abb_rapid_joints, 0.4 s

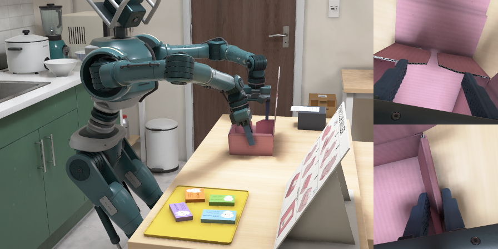R joints 100 25 -113 96 -103 68 -107, 529 -100 52, 33 -6 -94, 3 -100 7, 19. L joints 92 26 -95 82 -87 87 -34, 522 115 85, -1 -1 -100, 100 1 -1, 76. Torso joints 347. Base. Camera 699 -1853 609, -22 94 -27, 98 22 -2
T_ROB_R: MoveAbsJ [100.3,25.2,-113.1,96.1,-102.9,67.5,-107.2], vmax, fine, tool0;
T_ROB_R: g_MoveTo 18.6;
T_ROB_L: MoveAbsJ [91.9,26.5,-94.6,81.6,-87.1,86.6,-34.4], vmax, fine, tool0;
T_ROB_L: g_MoveTo 76.2;
Set_torso [346.5];
Set_base [0.0,0.0,0.0];

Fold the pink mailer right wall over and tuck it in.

T_ROB_R: MoveAbsJ [99.5,25.5,-119.1,104.7,-125.1,66.1,-88.7], vmax, fine, tool0;
T_ROB_R: g_MoveTo 11.1;
T_ROB_L: MoveAbsJ [91.5,26.0,-95.0,80.7,-87.1,86.6,-34.8], vmax, fine, tool0;
T_ROB_L: g_MoveTo 76.4;
Set_base [-0.1,0.0,0.0];
